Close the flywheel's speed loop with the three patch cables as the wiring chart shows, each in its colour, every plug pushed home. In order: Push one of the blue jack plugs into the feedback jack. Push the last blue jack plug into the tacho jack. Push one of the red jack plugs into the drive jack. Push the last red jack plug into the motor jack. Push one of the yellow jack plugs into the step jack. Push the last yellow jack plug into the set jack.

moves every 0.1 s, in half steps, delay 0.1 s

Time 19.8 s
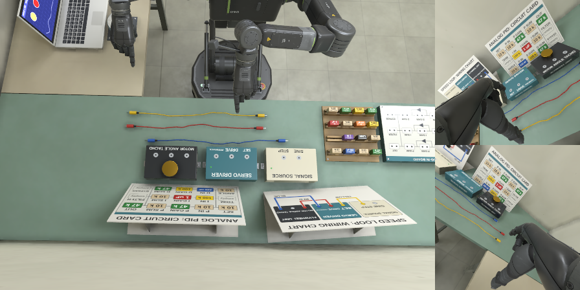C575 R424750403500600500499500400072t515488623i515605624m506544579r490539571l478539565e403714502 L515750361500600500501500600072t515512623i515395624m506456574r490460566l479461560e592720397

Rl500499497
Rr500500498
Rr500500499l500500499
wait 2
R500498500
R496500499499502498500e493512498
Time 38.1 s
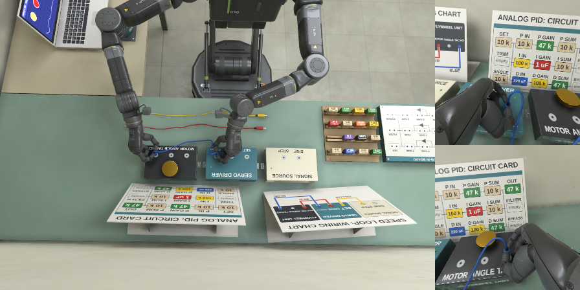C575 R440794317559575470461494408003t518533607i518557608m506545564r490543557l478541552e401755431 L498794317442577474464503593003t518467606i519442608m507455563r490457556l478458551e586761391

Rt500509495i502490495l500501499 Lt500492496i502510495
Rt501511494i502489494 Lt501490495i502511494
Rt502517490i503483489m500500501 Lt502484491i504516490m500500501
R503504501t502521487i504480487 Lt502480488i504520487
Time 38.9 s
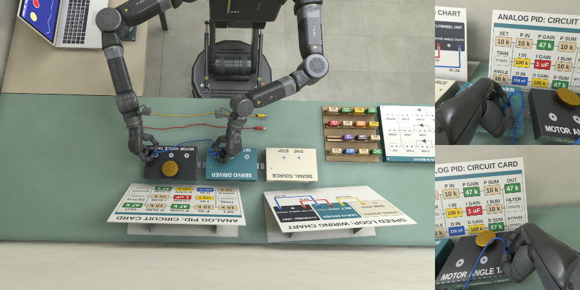C575 R440795318559575470461494408003t518533607i519557608m506545564r490543556l478542551e401755431 L498795317441577474464503593002t518467607i519443608m507455564r490457556l478458551e586762392

R503534501 L503534501
R503534501 L503532501
hold
hold
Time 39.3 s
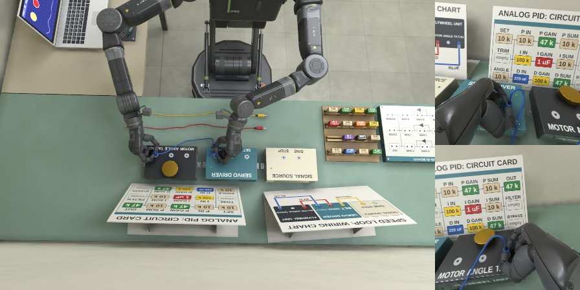C575 R440797317559575469461493408002t521533607i519557607m506545563r490543556l478542551e401756430 L498797317441577474464504593002t519466606i519443608m507455563r490457556l478458551e586764392

R503516503t499519489i503483490 L501516502t500482490i503518489
R503510501t499508496i501492496 L501510502t500492496i501508496
R503504501t500499500i500499500 L503506501t500501500i500500501
R503500501i500501500 L503502501i500499500
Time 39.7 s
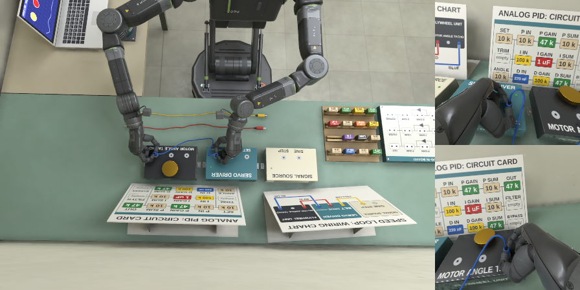C575 R440797317559575469461493408002t521533607i519557607m506545563r490543556l478542551e401756430 L498797317441577474464504593002t519466606i519443608m507455563r490457556l478458551e587764392

R503498501t500498500i500502500 L503498501t500503500i500498500
R501492502501500502500t500497500i500503500 L503490503t500503501i500497500
R494482508500498506500t499495501i499505500m500500501 L516480510501500496500t500505502i500495500m500500501
R486474515502498514500t497492499i499509500m500499505r500499502l500499501 L526472517503500491500t499507501i499492499m500501505r500500503l500502504
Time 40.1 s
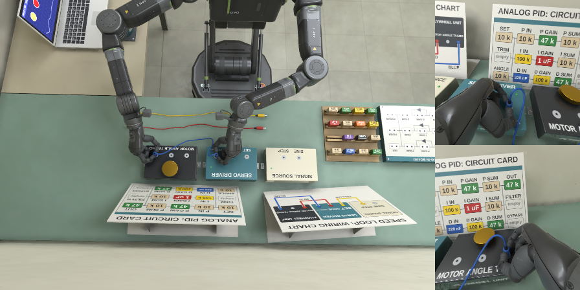C575 R440797317558576471461494408006t522530607i519558607m506545563r490543556l478542551e401756430 L499798317442577475464503593006t520469606i519441608m507455563r490457556l478458551e587764392

R483472520505496523500t496495499m500498507r500498506l500499504 L535472523506500479500t498504500m500501506r500501504l500501503
R483476520508496531500t497499499m500498508r500498505l500498504 L536478526510500472500t498501499i499495500m500500506r500502507l501503504
R485482518508494537500t498502500m500500506r500497505l501498506 L536486526512502465500m500500506r500501504l501501504e494454496
R485484518508494539500m500501504r500498503 L534490527513502462500m500500505r500500503l501501504
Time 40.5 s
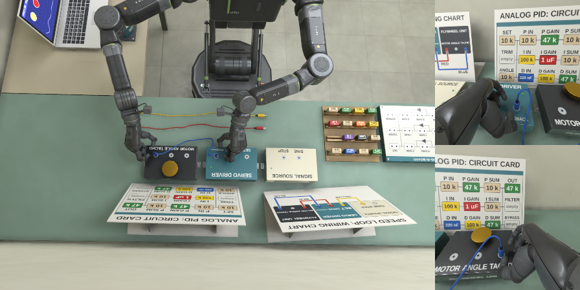C575 R436793320548584474464492407015t518524606i518567607m506543569r490541560l478541554e400753432 L504794320451584477464504593015t518474607i518433607m507456568r490458560l478460555e590759391

R485488519509494541500m500501503r500499503l501499504 L534492527512502460500m500500504r500500502
R486490523511494541500t499497500i499503500 L534494529514500460500r500500502l500500502
R486492523511494541500t499492500i499509500 L536496528512500460500
R485492524508494539500t498487505i498514505r500501501e504480492 L534498529512500460500r500501501
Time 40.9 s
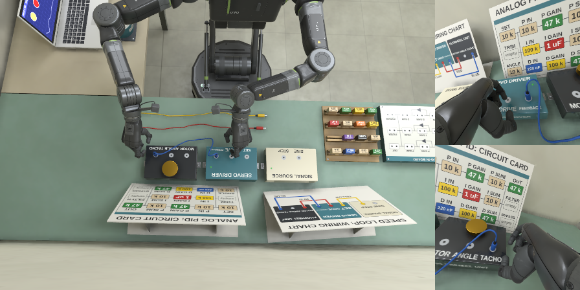C575 R432792324525595481470489405015t517525606i518568607m506544574r490539564l479539559e400750431 L512793326474595485466505594014t517474607i518432608m507456574r490459564l479461559e588751391

R485494524508494539500t498485512i498517514r500501501 L534500529512502460500r500501501
R485496524508494539500t499485516i499514517r500501501 L534502527513502462500
R486498523509494541500t500486512i499512511r500500501 L534504527513500462500e473476502
R486500523509494541500t501492506 L532506528512500460500r500500501
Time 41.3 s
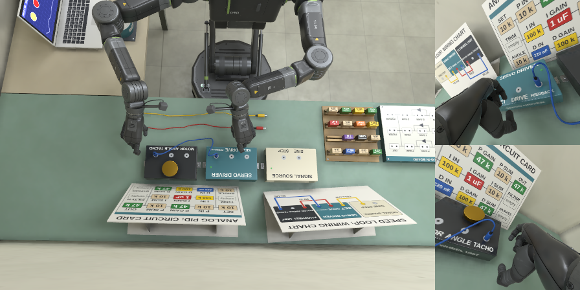C575 R427791328501599487477487403042t515509618i515588621m506544574r490540565l479539559e401746431 L519793331499600494468506595014t517474607i518432608m507456574r490460565l478461559e585746391

R486502523509494541500i500503501 L534506529512500460500
R487506525510496539500t499498501 L533508529512502460500
R489506525510494539500 L534508529512500460500
R489506525509494541500 L532510528512500460500
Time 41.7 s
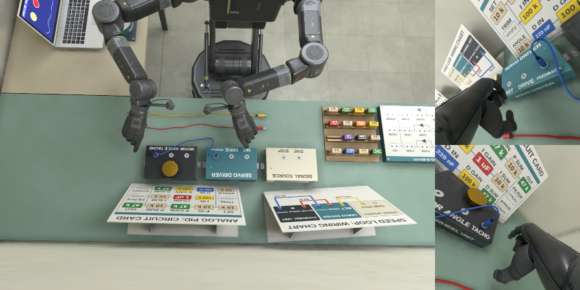C575 R423792333475596492484488402053t516501624i515594625m506544574r490540566l479539559e401745430 L526795337525597502470506595014t517474607i518432608m507456574r490460566l478461559e580743391

R487508525509494541500 L533514529513500462500
R487510525509494541500 L533514529513502462500
R486512523508494539500e507496489 L534516529512502460500e477524501
R488514523510494539500 L532518528512500460500e477534501
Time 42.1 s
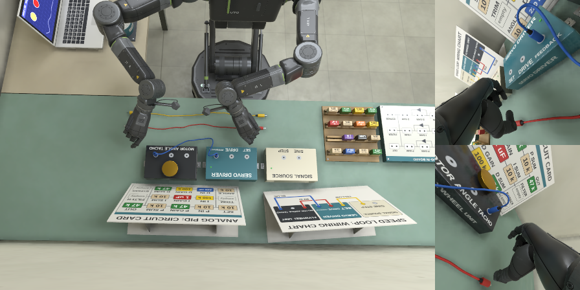C575 R419793337450587496491490401055t515499625i515594625m506544574r490540566l479539559e402745429 L533797342548587510472505596014t517474607i518432608m507456574r490460566l478461559e575743391

R490514522510494539500 L530522528513500462500
R490518522510496537500 L531524526512500465500
R490524520505496530500 L531526524508502472500e486504502
R491528518505498522500 L529530524505500482500e492502501
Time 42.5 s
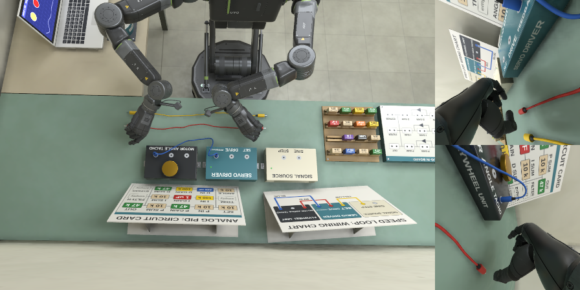C575 R416796341430572498497495400055t515499625i515594625m506544574r490540566l479539559e403745427 L539800347568571516473504596014t517474607i518432608m507456574r490460566l478461559e572748391

R494520513502498512500 L518522517503500491500e496500501
R500508506 L509512510
R501500504
L503500501
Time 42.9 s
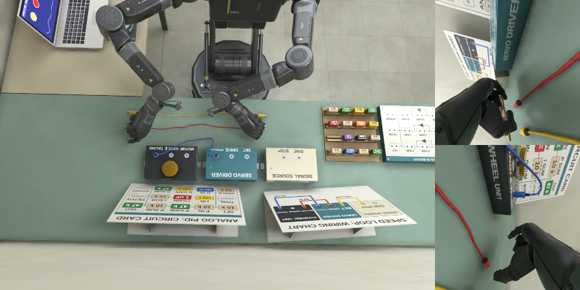C575 R414800343423564498499496400055t515499625i515594625m506544574r490540566l479539559e403746427 L543805350575564518474504596014t517474607i518432608m507456574r490460566l478461559e571748392

hold
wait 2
R498496507500508500500t500504500i500495498
R494494514501516502500t501507496i500489489
R493492523501524502500t500511490i500487485
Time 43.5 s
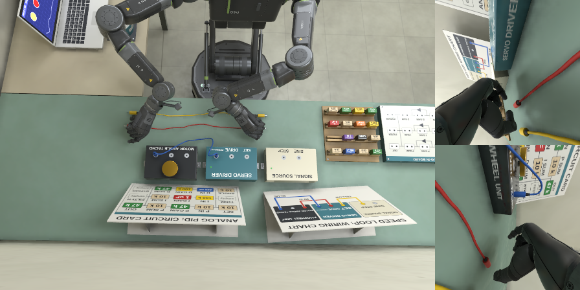C575 R414800344423564499498496400053t515500625i515593625m506544574r490540566l479539559e403746427 L543805350574564518474503596014t517474607i518432608m507456574r490460566l478461559e571748392

R490496528500528500500t501511484i501489485
R490504526500532500500t501510486i502490492
R490514522500534500500t501511491i501490497
R496520514501530502500t501511496i501494499
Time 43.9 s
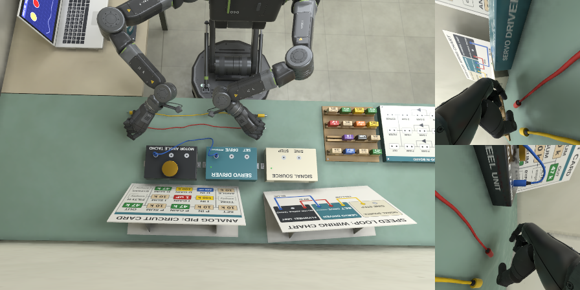C575 R412800349425564513480497402031t516514610i516576609m506544574r490540566l479539559e405747425 L543805350574564518474503596014t517474607i518432608m507456574r490460566l478461559e571748392

R499522509501522502500t501509498i501495499e519506475
R501514504501512502500t500503498i501496498m500500499r500500499
R501506502500506500500t499497500i500498500m499500500r499500500
Rt500499500
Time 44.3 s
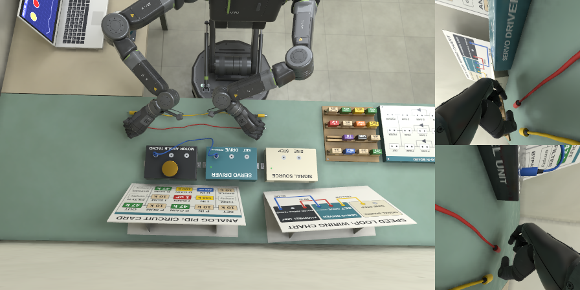C575 R411805351427564525465497406016t517525606i517568607m506544574r490540566l479539559e408748421 L543805350574564518474503596014t517474607i518432608m507456574r490460566l478461559e571749391

Ri500499500r500500501
Rt501509498i501491497m500500498r500501498l500500499
Rt500501500i500500501m501500500r500501500l500500501
Rt500503500i500498500l501500500
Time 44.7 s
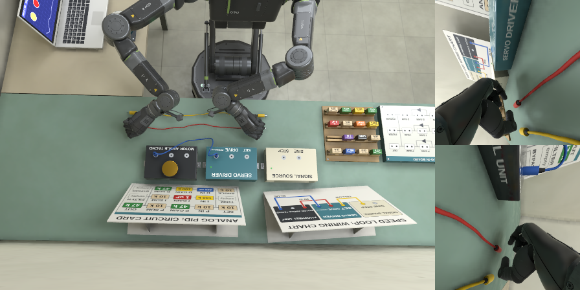C575 R411805351428564526464497407014t517525606i518566607m506543574r490540566l479539559e408748420 L543805350574564518474503596014t517474607i518432608m507456574r490460566l478461559e571748391

R501504502t500499501i499504501r500500501l500500501 L501504502
R501514502m500500501 L501514502
R501524502501498502500 L501524502e496526501
R503528501 L503528501e498532501
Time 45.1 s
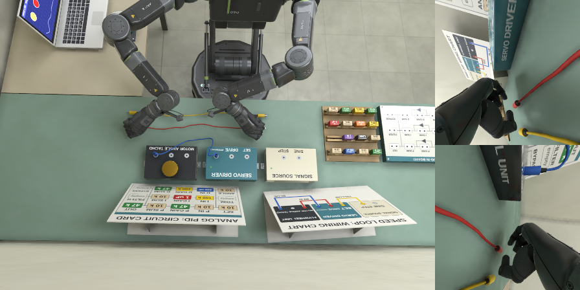C575 R411806351427564526464497407013t517527606i517566607m507543574r490540566l478539560e409749420 L543806350574564518474503596014t517474607i518432608m507456574r490460566l478461559e571749392

R503524501t500505500i500496500 L503526501t500495500i500505500e498530501
R503520501 L503520501e498524501
R503512501i500496500 L501512502i500505500
Ri500495500 Li500505500
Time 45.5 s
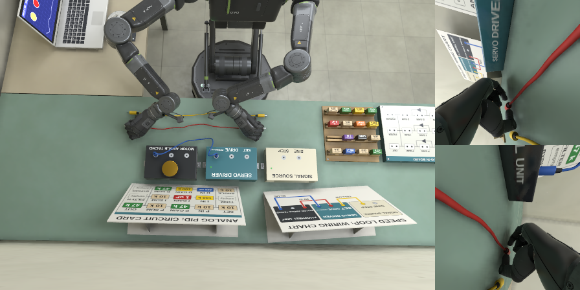C575 R411811351427563525465497406009t517530606i518564607m506543574r490540566l478539560e409751419 L543811350574564518474503596009t517470607i518436608m507456574r490460566l478461559e571755392

L503502501t501499500i501505500
R501500502t502502500i501495500 Lt501499500i501505500
Rt501503500i500495500 Lt501497500i501505500
Ri501495500 Lt501499500i501505500
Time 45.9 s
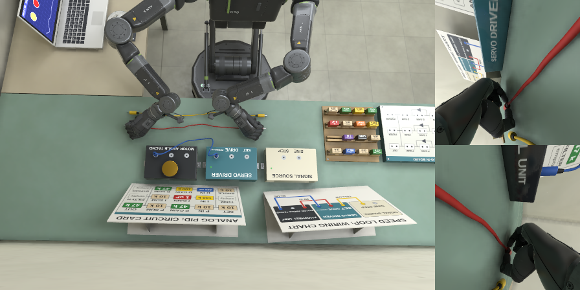C575 R411812351427563525465497406005t516532606i518561608m506543574r490540566l478539560e409751419 L543812350574564518474504596005t517469606i518440608m507456574r490460566l478461559e571755392

Rt501500500i500498499 Lt501498499i500503498r500500499
Rt501503498i501495497m500500497r500500498l501500498 L501502504500500500500t501494497i501506496m500500497r500500497l501499498
Rt502507496i502492495r500500497 Lt501491496i501509495
Rt502508496m500500497l501501497 L503502503m500500497r500500497l501499497
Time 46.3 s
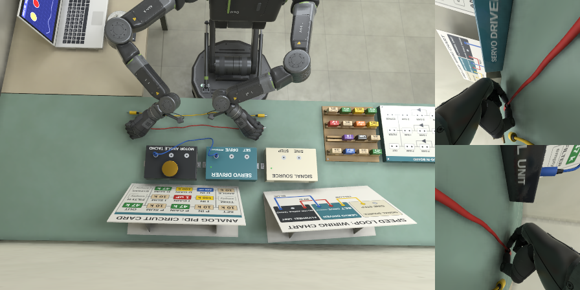C575 R411812351427563525465496406003t517533606i518559608m506543574r490540565l478539559e409751419 L543812350574565518474504596003t517467606i518441608m507456573r490460565l479461559e571755392

Rt502508497i502490496m500500497r500500497l501501497 Lt501492497i502510495m500500497r500500497
Rt501508497m500500497r500500497 Lm500500497l500500498
R503498503i501490495m500500497l500500498 L503498503m500500497r500500497l500500498
R509482503499502498500m500500497r500500497l500500498 L501482502499500504500m500500497l500500498
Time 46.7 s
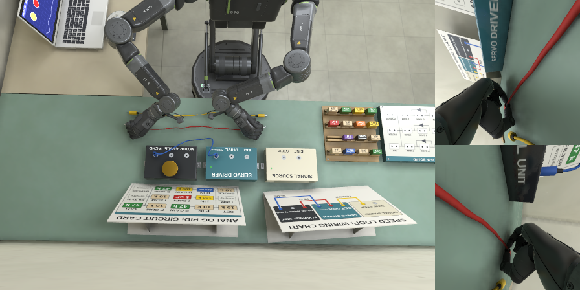C575 R411812351427563525465496406002t518534605i519559608m507543570r490540562l479540556e409751419 L543812350574565517474504596002t517466606i518441608m507456569r490460562l479460556e571755392

R520460502498502492500 L499462503497500511500
R533442498492500482500t500507497i501492495m500500497r500501497l500501498 L496448501492500521500t501493497i502508496m500500497r500499497l500499498e526460496
R543440497489500472500t500504498i501495497m500500497l500501498 L492446501491500530500t500496498i501506497m500500497l500499498e533450498
R547444495485500465500t500503499i501496498r500501498l500501498 L489450497489498537500t500497499i500505498l500499498e535446499
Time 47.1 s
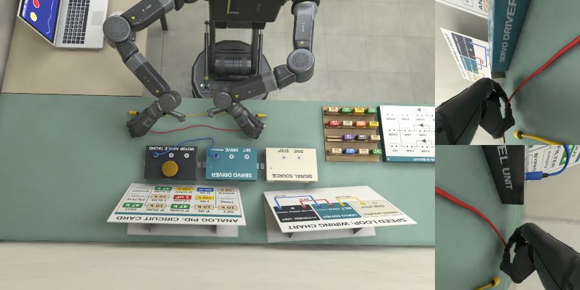C575 R414806350430568524464497407002t518534606i518558608m507543566r490540559l479540554e409749420 L542807350570570516474504596002t517466606i519442608m507456566r490459559l479460554e574752391

R549448495485500461500m500501498r500501499 L484452495489498539500m500499498r500499499e534448502
R550452492485500461500 L479456494488498540500e530452503
R552454492485500461500r499501499 L474458491488498540500m500499500r499499499e530466503
R553458489483500461500 L472466490488500540500e528482502
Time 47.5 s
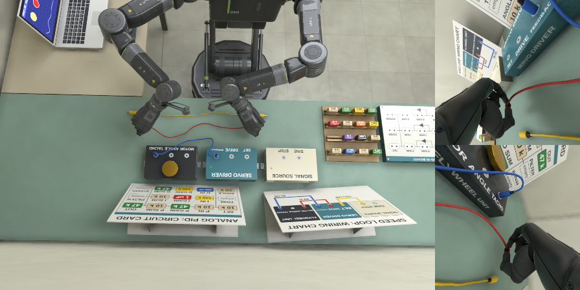C575 R424797349449584517464497407002t518534606i519558608m507544563r490542557l478541552e406746423 L538798349550586510472505596003t517466606i518442609m507455563r490458557l478459552e581741391

R555460489483500461500 L471470488489500539500
R556462486483500461500 L470472484488500540500
R555466489485498461500 L471476482488498540500
R556468484485498461500e494496508 L471480480488498540500
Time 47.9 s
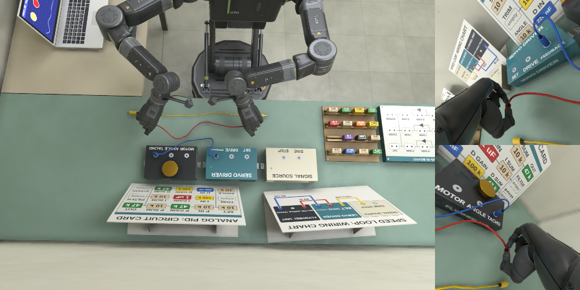C575 R434791346470595508463496407002t518534606i519558608m507544563r489542556l478541552e405745425 L532793346530595504470505595003t517466606i518442609m507455563r490458557l478459552e587739392

R555470482485500461500e494496508 L471482480488500540500
R557472480483500461500 L471486476488500540500e523526499
R557476480483500459500 L472488473488500540500e523532499
R555480476483500461500 L474492471488498540500
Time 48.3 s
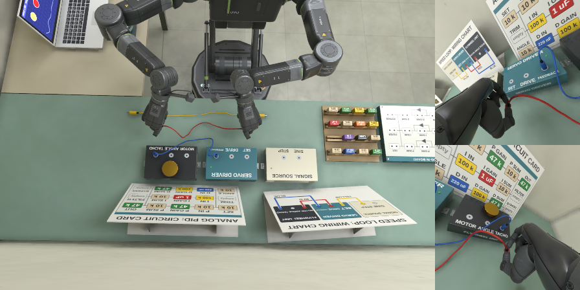C575 R447785342498600497462497407002t518534606i519558608m507544563r489542556l478541552e404744426 L524790341501600495468505595003t517466606i518442609m507455563r490458557l478459552e592742392

R554484472485500461500 L476492470488498540500i501505497
R555488468485498461500 L479496467488500540500r500499500
R552494466483500459500 L482496464488500540500
R549500461483500459500t499504498i501495497r500501500 L486500463486500540500t500496498
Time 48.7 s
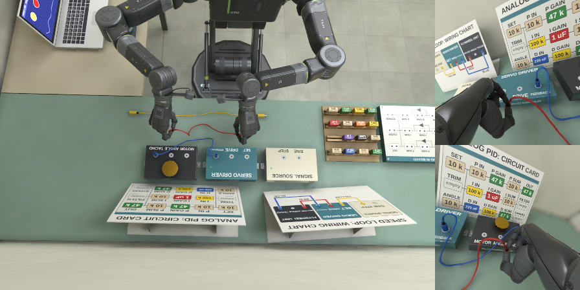C575 R458782336524596487462498408002t518534606i519558608m507544563r489542556l478541552e404747425 L518789334475596487466504594003t517466606i518442608m507455563r490458557l478459552e596748392

R543508457483500461500i501494496 L488500462486498540500t500497498r500500499
R537518450483500461500t500506498i501493496 L489502459487498538500t500496498e521536506
R529526447485500465500t500506497i501492495l500501499 L492502456488498535500t500495498i501506496m500500499l500499499
R519532448490500474500t501508496r500500499e517528480 L494502454490500528500t500494497i502507495
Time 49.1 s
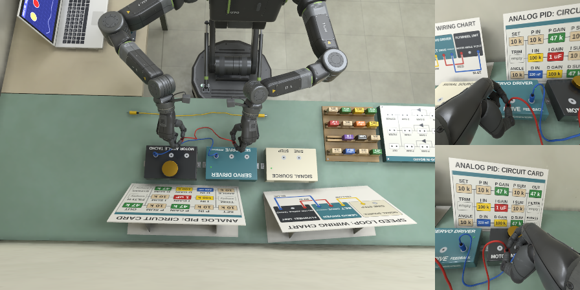C575 R467783327548585478461498408002t517534606i518558608m507544563r490543557l478541552e406752424 L514789326452585479465503594003t517466606i518442608m507455563r490457556l478459552e601755393

R511532450493500483500i502491495m500501499e520518477 L497502453492500521500t500493497i502508495
R506524467t501509496i502490495e517512482 L500500466495500512500t501492496i502509494
L501500485t500493496i501508495r500499500
R502500499t500508497i501492496 Lt500496498i500505497
